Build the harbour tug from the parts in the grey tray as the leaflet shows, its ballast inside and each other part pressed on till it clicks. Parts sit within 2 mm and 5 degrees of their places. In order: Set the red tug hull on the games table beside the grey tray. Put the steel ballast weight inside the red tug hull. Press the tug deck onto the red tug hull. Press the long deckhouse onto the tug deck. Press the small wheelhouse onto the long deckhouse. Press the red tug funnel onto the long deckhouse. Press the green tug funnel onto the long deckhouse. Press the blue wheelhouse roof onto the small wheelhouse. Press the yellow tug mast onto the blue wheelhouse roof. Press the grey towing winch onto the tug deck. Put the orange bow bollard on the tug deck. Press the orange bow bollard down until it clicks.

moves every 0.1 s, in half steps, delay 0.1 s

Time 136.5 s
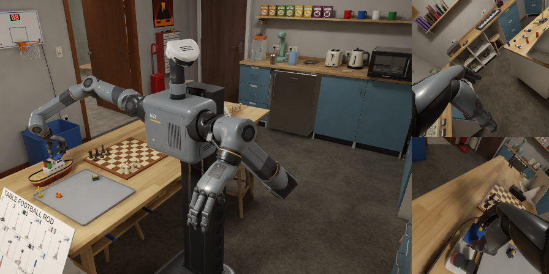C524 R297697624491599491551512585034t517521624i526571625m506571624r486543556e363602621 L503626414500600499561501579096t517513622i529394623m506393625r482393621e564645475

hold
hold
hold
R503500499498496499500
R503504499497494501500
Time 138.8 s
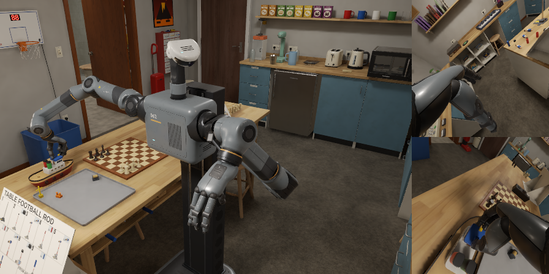C524 R297699624491599489548515586033t516520624i526569625m506569624r486543556e363603622 L503626414500600499561501579096t517513622i529394623m506393625r482393621e564644475

R499528497t505542483i498479493m500480492
hold
hold
R500528496
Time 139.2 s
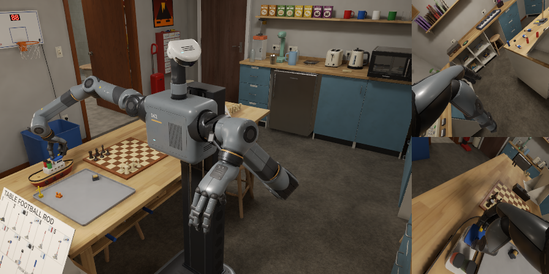C524 R297699625490599488549515586032t516520624i525568624m506569624r486543556e363603622 L504627414499600499561501579096t517513622i529394623m506393625r482393621e564645475

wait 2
R500520496
R500512496
R500506496
R500498496
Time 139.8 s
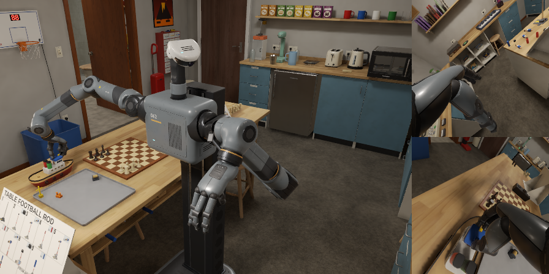C524 R297699625491599488549515586032t516520624i525568624m506568623r486543556e363602622 L503626414500600499561501579096t517513622i529394623m506393625r482393621e564645475

R500496496
R501494498
R500494500
R501494503 L500500500
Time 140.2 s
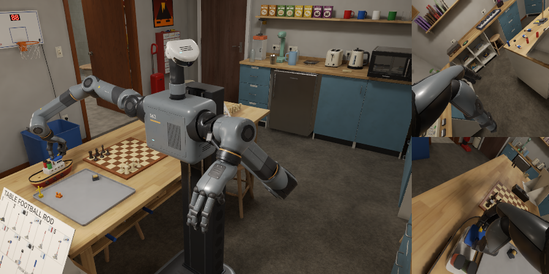C524 R297698624491599489548514587032t514520624i525568624m506569624r486543556e363602622 L503626414500600499561501579096t517513622i529394623m506393625r482393621e564644475

hold
hold
hold
hold
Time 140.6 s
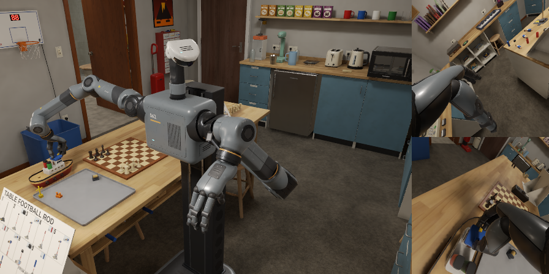C524 R297698624491599489548514587032t513520624i525567624m506569624r486543556e363601622 L503626414500600499561501579096t517513622i529394623m506393625r482393621e564644475

R500504500t509543483i498482494
hold
R502506501
R499508502
R499510502
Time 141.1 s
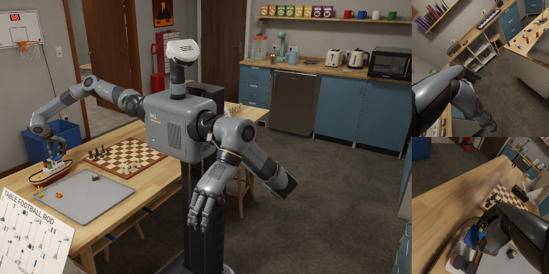C524 R297698624491599488548514587032t514519624i525567624m506568624r486543556e363601622 L503626414500600499561501579096t517513622i529394623m506393625r482393621e564644475

R499512502
hold
R500514500
R500518500
R499520502
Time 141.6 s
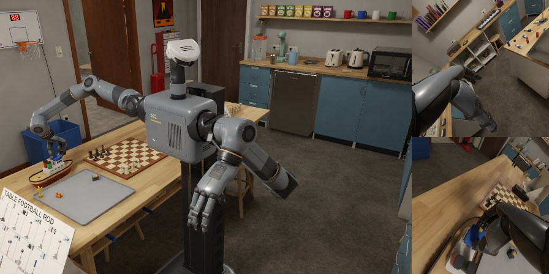C524 R297698624491599488548515586032t514519624i525567624m506568623r486543556e363602622 L503626414500600499561501579096t517513622i529394623m506393625r482393621e564644475

R499522502
R499518502t507543483m500482493 L497498501
R499522502
R497526501
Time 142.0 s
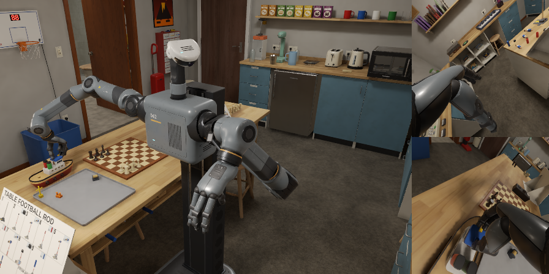C524 R297699624490599488548515586032t514519624i525567624m506568623r486543556e363603622 L503626414500600499561501579096t517513622i529394623m506393625r482393621e564644475

R497528501
R498532499 L492498503
hold
hold
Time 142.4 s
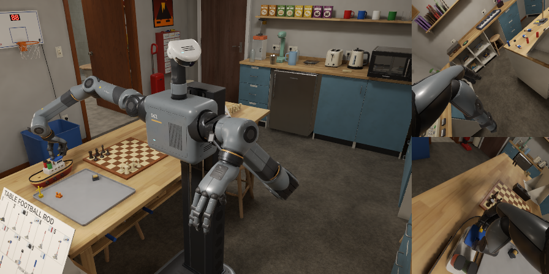C524 R297699624490599487548516586032t514519624i525567624m506568623r486543556e363603622 L504627414499600499561501579096t517513622i529394623m506393625r482393621e564645475

hold
R498522499
R498514499
R498506499
R498500499
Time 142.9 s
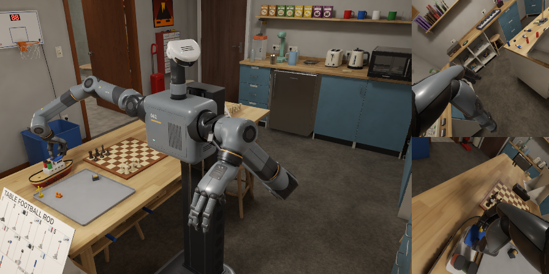C524 R297699624491599488548515586032t514519624i525567624m506568623r486543556e363602622 L503626414500600499561501579096t517513622i529394623m506393625r482393621e564645475

R498496499
R500492500
hold
hold
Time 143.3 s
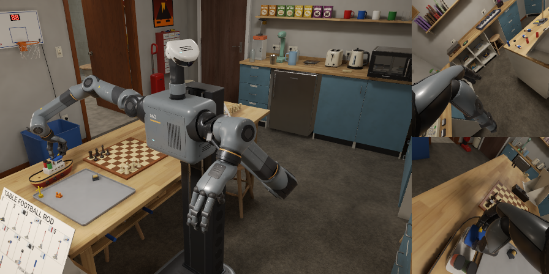C524 R297698624491599489548514587032t514519624i525567624m506568623r486543556e363602622 L503626414500600499561501579096t517513622i529394623m506393625r482393621e564645475

R500498500
hold
hold
R500502500
R500504500
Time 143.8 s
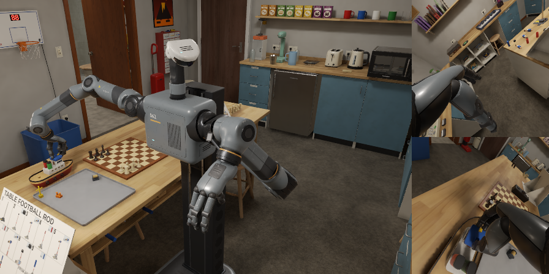C524 R297698624492599489548514587032t514519624i525567624m506568623r486543556e363602622 L503626414500600499561501579096t517513622i529394623m506393625r482393621e564644475

R500506500
R500506500
R500508500
R499508502
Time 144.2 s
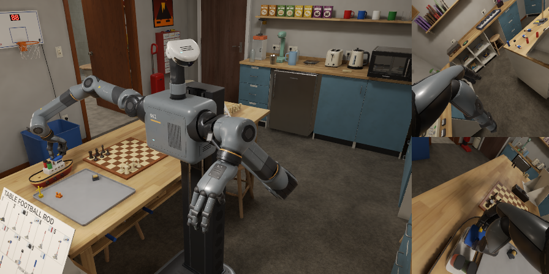C524 R297699624491599489548514587032t514519624i525567624m506568623r486543556e363602622 L503626414500600499561501579096t517513622i529394623m506393625r482393621e564645475

R499508502
R500510500
R500514500
R499518502
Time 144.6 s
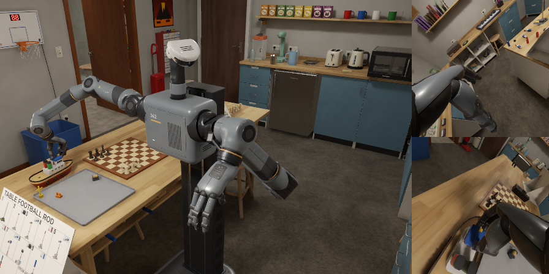C524 R297699624491599488548514586032t514519624i525567624m506568623r486543556e363602622 L503626414500600499561501579096t517513622i529394623m506393625r482393621e564645475

R499520502
R500522500
R500526500
R500530500
